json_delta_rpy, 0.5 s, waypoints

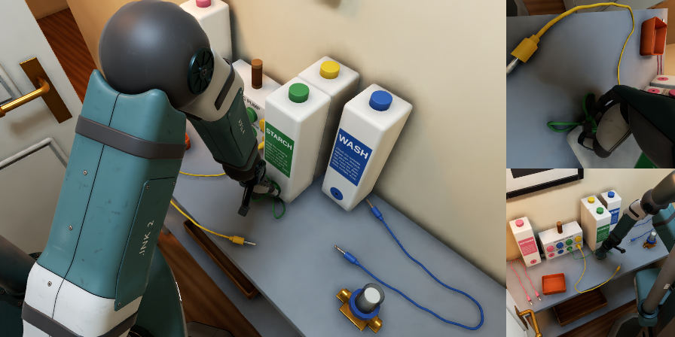R 402 344 33, 67 -14 -73, -40 76 -51, 3, tips 19 32 107, 19 58 109, 6 44 66. Base. Camera 234 -94 760, 16 58 -80, 96 -27 -1

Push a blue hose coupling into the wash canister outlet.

{"arm": {"position": {"x": -2.5, "y": -0.4, "z": 3.4}, "grip": 0.00, "thumb": {"thumb_x": 2.0, "thumb_y": 25.0, "thumb_z": -16.9}, "index": {"index_x": 4.8, "index_y": -24.4, "index_z": -17.9}, "middle": {"middle_x": 0.0, "middle_y": 1.0, "middle_z": -2.4}}}
